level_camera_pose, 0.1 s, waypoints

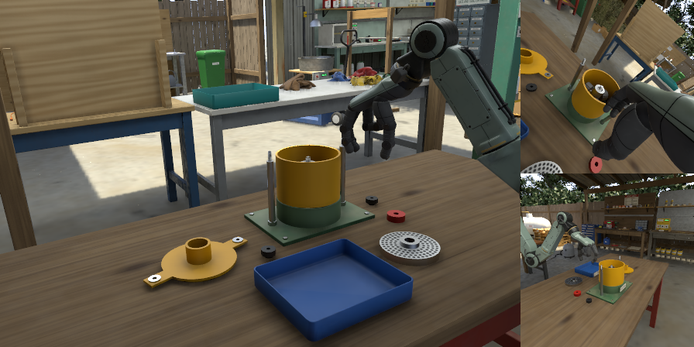R 229 262 929, 0 100 0, -67 0 75, 65, tips 19 14 149, 31 98 150, 8 98 150, -13 49 80. Camera 459, -1 32 95, 100 4 0
R557566482500600500433500575065t500500500i500500500m500500500r500500500

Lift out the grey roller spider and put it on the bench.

R547560485500600500432500573065t500499500
